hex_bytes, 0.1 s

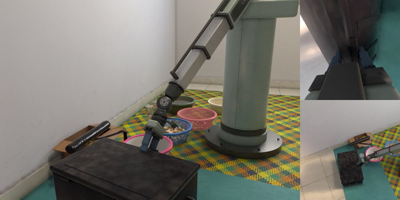R -25 512 1004, -37 75 -56, 41 67 62, 53. Camera 766, -1 28 96, 100 3 0

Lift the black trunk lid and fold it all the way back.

7FE7DE7E780080080070A
